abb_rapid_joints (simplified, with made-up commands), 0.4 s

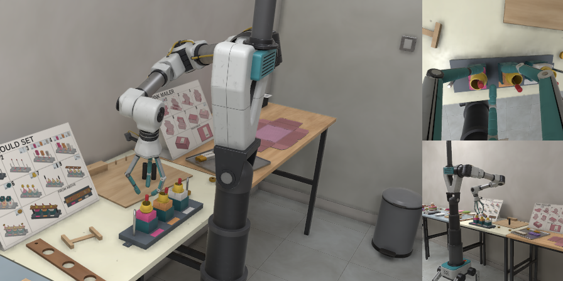R joints 75 33 -106 120 -119 86 42, 326 -101 941, 9 -18 -98, -63 -77 8, 40, tips 0 -26 199, 22 13 199, -22 14 199. Torso joints 541. Base. Camera -387 1265 1705, 32 -88 -35, -92 -38 9
MoveAbsJ [74.7,33.3,-106.4,120.2,-119.3,86.2,41.7], v10, fine, tool0;
g_MoveTo 39.7;
Set_thumb [0.0,-26.4,198.8];
Set_index [22.2,13.5,199.0];
Set_middle [-22.5,13.6,199.0];
Set_torso [540.9];
Set_base [0.0,0.0,0.0];

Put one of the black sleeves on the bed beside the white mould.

MoveAbsJ [77.5,51.4,-107.2,115.3,-115.7,74.8,24.1], v300, fine, tool0;
g_MoveTo 41.0;
Set_thumb [0.0,-27.0,198.8];
Set_index [22.8,13.7,199.0];
Set_middle [-23.0,13.9,198.9];
Set_base [0.1,-0.1,0.0];
